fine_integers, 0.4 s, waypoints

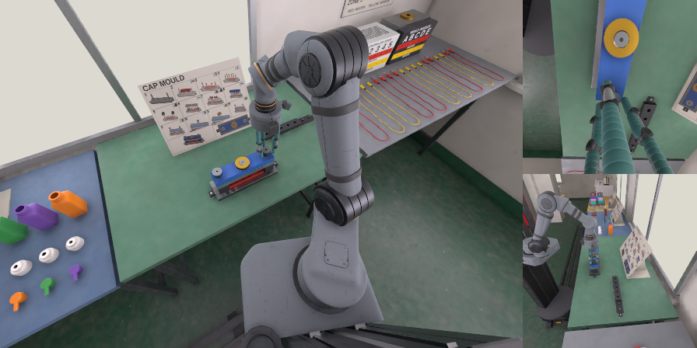R 514 75 132, -1 -2 -100, 29 96 -2, 42. Base. Head -8 57. Camera 10 159 744, 54 -7 -84, -13 -99 0
51421,7452,13168,-4591,-31018,362,4233,0,0,0,-1333,9919

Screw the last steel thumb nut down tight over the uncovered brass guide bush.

51405,7472,13137,-11925,-29086,354,2937,-26,69,4,-1339,9918
